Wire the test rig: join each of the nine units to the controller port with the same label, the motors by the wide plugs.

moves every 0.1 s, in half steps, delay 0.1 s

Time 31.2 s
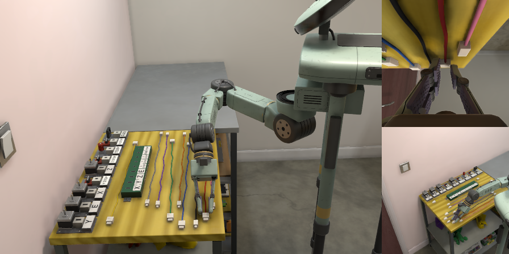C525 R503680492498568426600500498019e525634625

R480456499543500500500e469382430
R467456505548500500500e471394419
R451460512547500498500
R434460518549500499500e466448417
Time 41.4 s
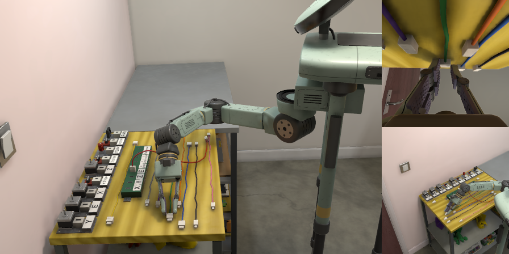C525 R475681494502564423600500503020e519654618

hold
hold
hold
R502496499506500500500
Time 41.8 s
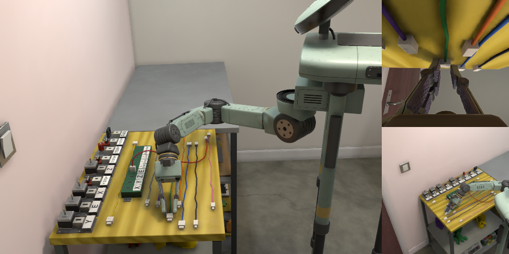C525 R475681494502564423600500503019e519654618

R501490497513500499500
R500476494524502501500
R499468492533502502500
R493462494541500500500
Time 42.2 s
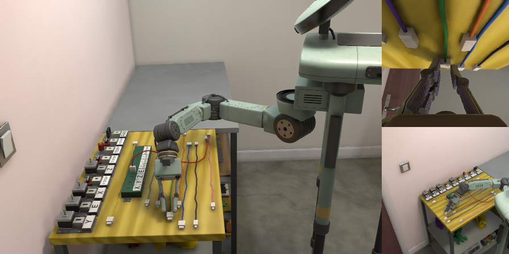C525 R475679493502572430600500502019e516645616

R486458497548500500500
R474458506550502501500
R464458513550502501500e478398410
R456462520550502501500
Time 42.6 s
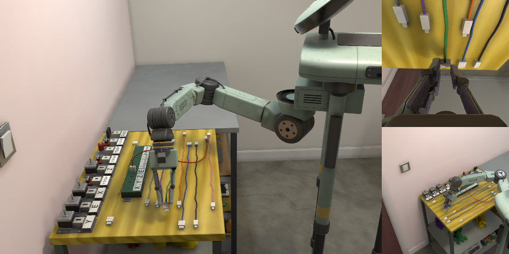C525 R472670493501591459600499501019e508622601

R449466529550502501500
R448470541550502501500e481470417
R449478554550502501500e483486427
R449488571552500500500
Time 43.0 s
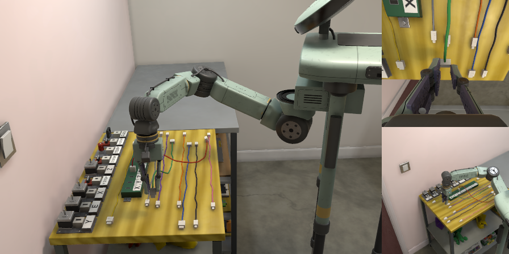C525 R461662499501600495600499500019e504609582

R451492581552500500500
R450498588550502501500
R451504587548500500500e496492458
R453514586545500499500e497494462
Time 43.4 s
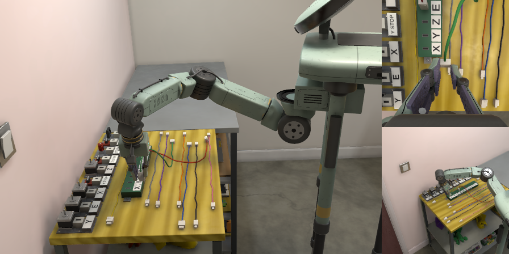C525 R451659516501595532600499498019e503606569

R457524578541500500500e495508472
R462536570532500500500e489522483
R470542553522500500500e489524494
R480544536515498500500
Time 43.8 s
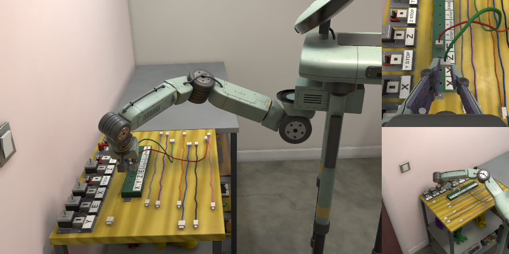C525 R441663533502581558600499497019e501607563

R489538520509498501500
R496528510
R499518503
hold
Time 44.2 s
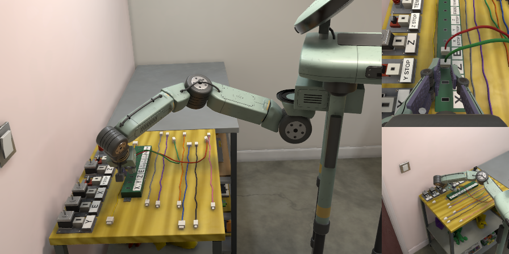C525 R438671538502576564600499498019e500611563

hold
R500500500
hold
hold
R500502500
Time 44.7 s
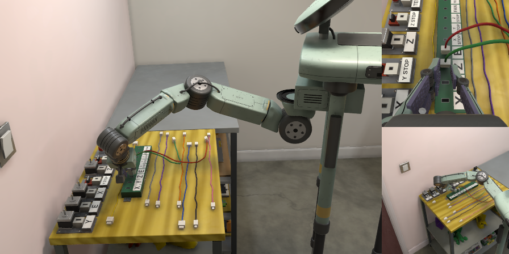C525 R438672538502577564600500498019e499612563

R500506500
R501508502
R501508502
R500508500
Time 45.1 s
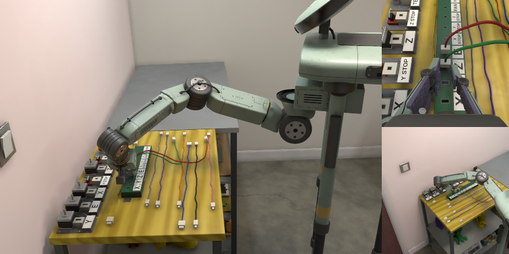C525 R438673538502577564600500498019e499613563

R500510500
R500510500
R500510500
R500510500
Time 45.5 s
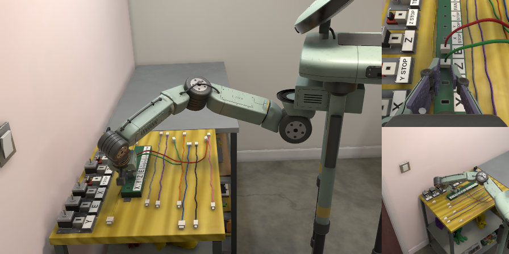C525 R438674538502576565600500498019e499613563

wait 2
R499512503
R499516503496500500500
R499520503491500499500
R499524503485500500500
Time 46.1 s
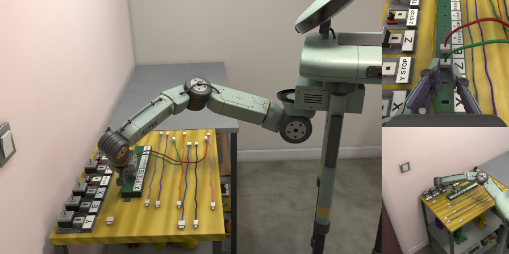C525 R439675538501577564600500497019e499613563

R499526503482500499500
R499528503480500499500
hold
R499522503493500499500
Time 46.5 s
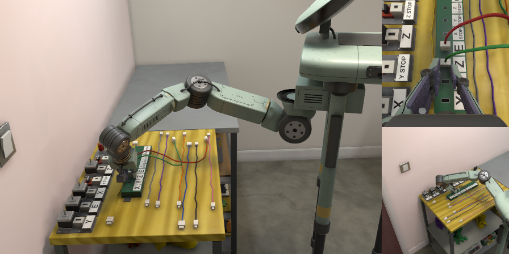C525 R438676538501583556600501497019e500613568

hold
hold
R499516503e503498507
R501510502
R501502502
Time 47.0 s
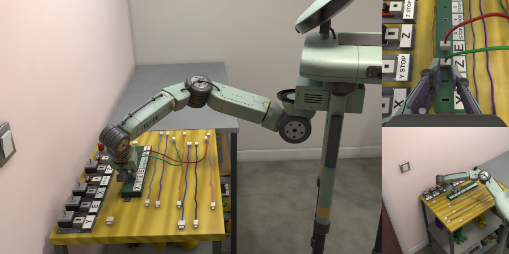C525 R438676538501583556600501497019e500613568

R500498500
R500496500497500499500
hold
hold
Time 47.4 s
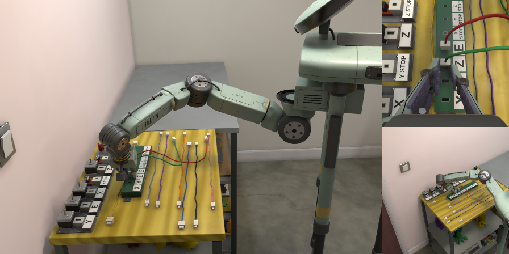C525 R438675538501584554600500498019e500612569

R500496500500500500510
R500496500500500500508
hold
hold
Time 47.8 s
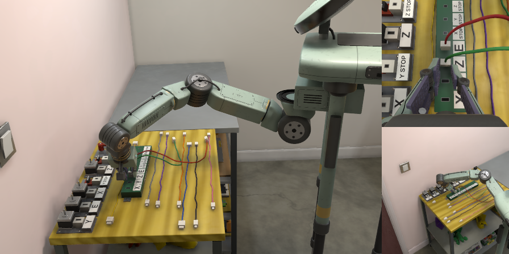C525 R438675538501584554600500498023e500612569

R500502500
hold
hold
R500494496
R500482489
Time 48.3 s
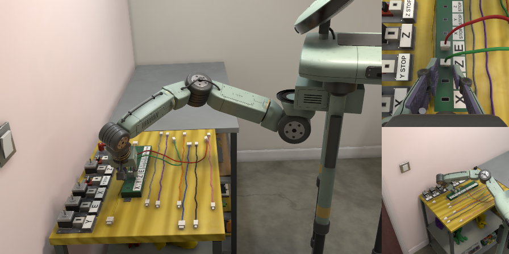C525 R438675538501584554600500498027e500612569

R498462479494500500500
R497444471485500500500
R494436466474500500500e511474500
R491440458466500501500
